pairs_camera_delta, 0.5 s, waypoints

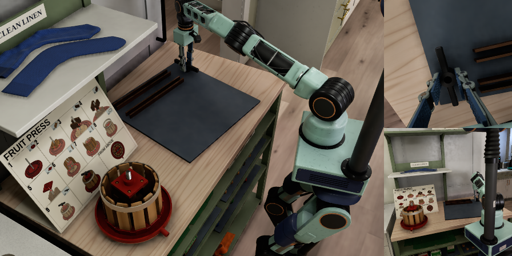R -25 -278 1857, 1 73 68, -62 54 -57, 31. Base. Camera 1108, 0 -73 -68

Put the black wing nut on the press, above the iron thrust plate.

position x=-17 y=+73 z=-190 rotation rx=+1.9 ry=-6.2 rz=-2.9 grip=-31 | base forward=+0 left=+0 turn_left=+0.0
